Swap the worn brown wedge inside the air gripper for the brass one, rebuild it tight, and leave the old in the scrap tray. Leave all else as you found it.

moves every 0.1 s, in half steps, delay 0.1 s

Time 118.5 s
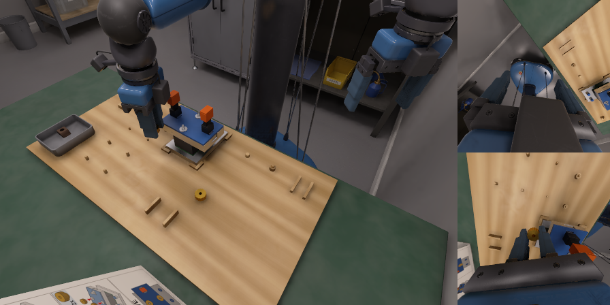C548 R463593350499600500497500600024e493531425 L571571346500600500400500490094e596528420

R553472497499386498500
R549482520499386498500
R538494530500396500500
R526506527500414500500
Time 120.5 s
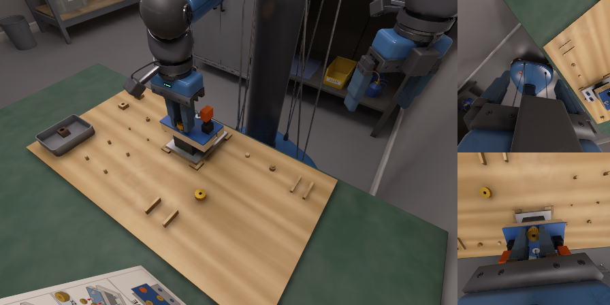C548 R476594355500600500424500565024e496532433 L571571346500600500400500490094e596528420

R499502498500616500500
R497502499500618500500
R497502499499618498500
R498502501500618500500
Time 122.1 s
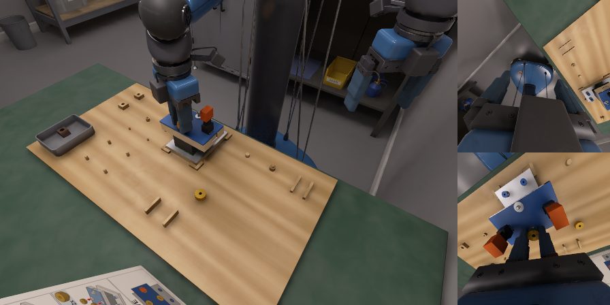C548 R475594355500600500541500409023e496532432 L570571346500600500400500490094e596528420

R501502502500618500500
R503502501499618498500
R503502501499618498500
R503502501500618500500
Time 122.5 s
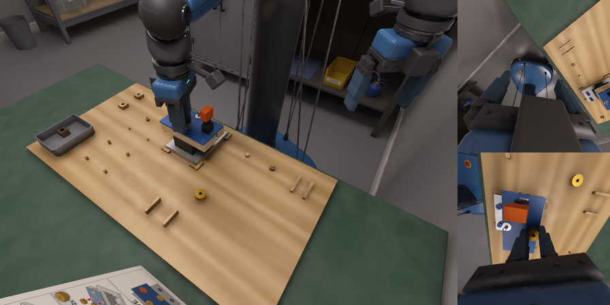C548 R475594355500600500465500406023e496532432 L570571346500600500400500490094e596528420

R502502499500616500500
R502502499499590498500
R502500499500544500500
hold
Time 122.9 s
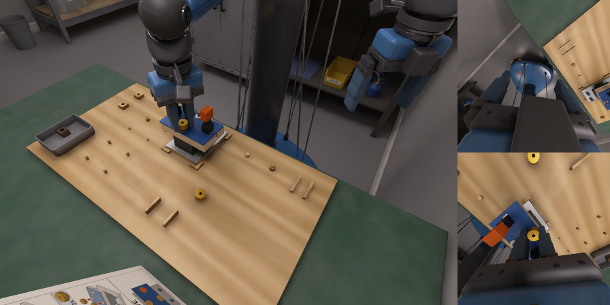C548 R475594355500600500411500455023e496532432 L571571346500600500400500490094e596528420

hold
hold
R502502499499500498514
R502502499499500498510
hold
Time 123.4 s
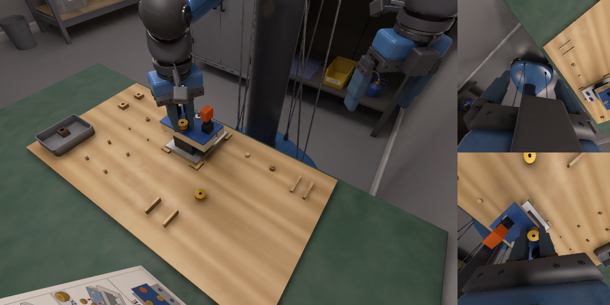C548 R475594355500600500410500456023e496532432 L571571346500600500400500490094e596528420

R502500499500498500500
R499498498
hold
R498500501500474500500
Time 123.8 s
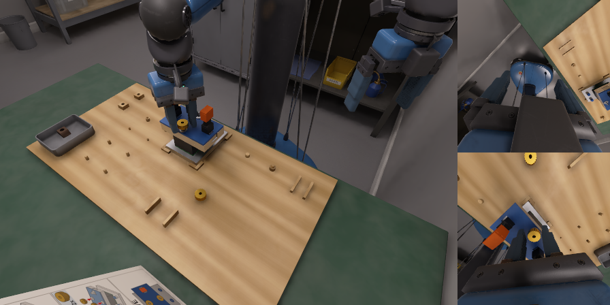C548 R476594355500600500410500456033e496532432 L571571346500600500400500490094e596528420

R501500502500426500500
R500500500500392500500
R500498500500384500500
R500498500500382500500
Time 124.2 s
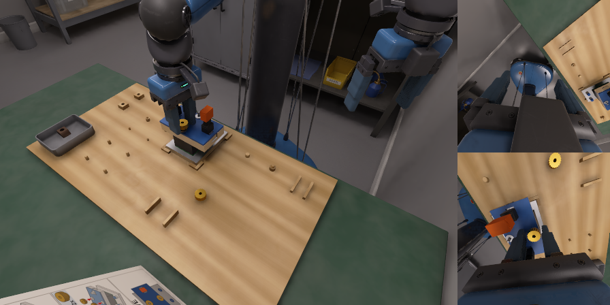C548 R475594355500600500450500413033e496532432 L571571346500600500400500490094e596528420

R500500500500382500500
R500500500500382500500
R500500500500382500500
R500500500500382500500
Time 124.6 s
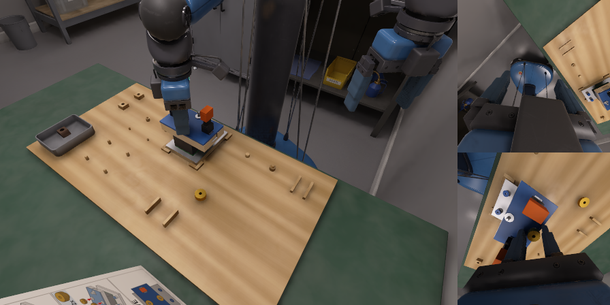C548 R475594355500600500537500407033e496532432 L571571346500600500400500490094e596528420

R500500500500382500500
R500498500500382500500
R500498500500382500500
R500500500500384500500
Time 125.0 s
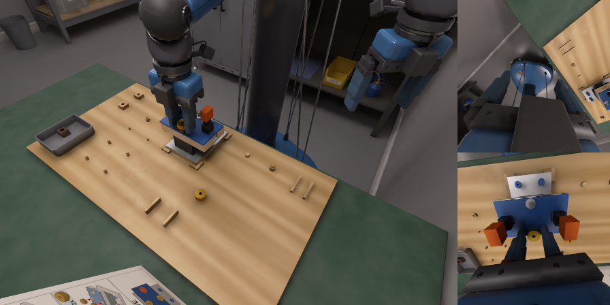C548 R475594355500600500596500471033e496532432 L571571346500600500400500490094e596528420

R500500500500384500500
R500500500500382500500
R500498500500382500500
R500498500500382500500
